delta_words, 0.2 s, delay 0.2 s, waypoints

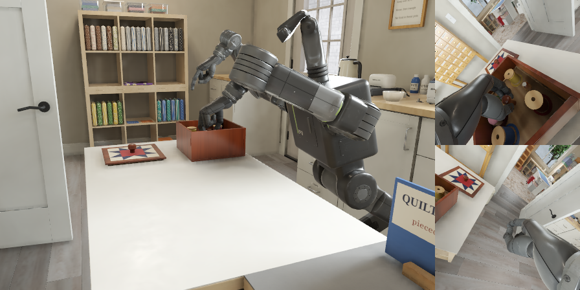R -46 135 1467, 0 100 0, -98 0 -20, 0, tips 33 78 94, 29 110 121, 6 40 64, -10 37 59, -22 38 55. L -25 265 1148, -5 100 -5, 99 6 11, 4, tips 15 -36 124, 24 -58 125, 6 -53 125, -10 -43 56, -22 -42 51. Base. Camera 328, 0 25 97, 100 0 0

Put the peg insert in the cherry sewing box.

R right 0t500500501i500500500m500500500r500500500l500500500 L up 7 away 1 tipaway 0 open 5t500503500i500497500m500498500r500501501l501501501 B500500500
